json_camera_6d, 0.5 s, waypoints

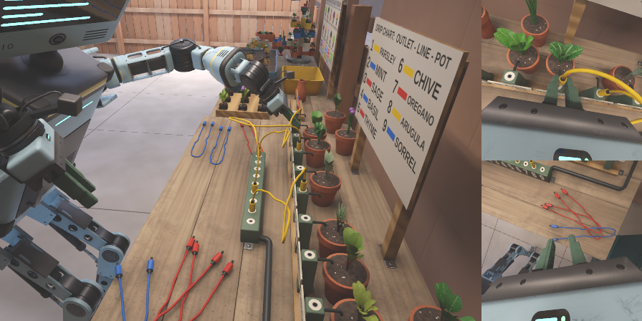R -249 53 505, 40 67 63, 46 45 -77, 27. L 186 -127 1043, 69 66 29, -12 50 -86, 14. Base. Camera 1370, 2 -86 -50
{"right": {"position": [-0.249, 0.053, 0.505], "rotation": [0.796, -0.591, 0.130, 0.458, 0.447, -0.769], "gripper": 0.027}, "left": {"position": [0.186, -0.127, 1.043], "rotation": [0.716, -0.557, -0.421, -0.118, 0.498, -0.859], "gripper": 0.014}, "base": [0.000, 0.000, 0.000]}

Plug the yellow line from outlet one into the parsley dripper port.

{"right": {"position": [-0.249, 0.054, 0.505], "rotation": [0.800, -0.585, 0.132, 0.454, 0.448, -0.770], "gripper": 0.027}, "left": {"position": [0.184, -0.108, 1.057], "rotation": [0.717, -0.556, -0.420, -0.118, 0.498, -0.859], "gripper": 0.000}, "base": [0.000, 0.000, 0.000]}
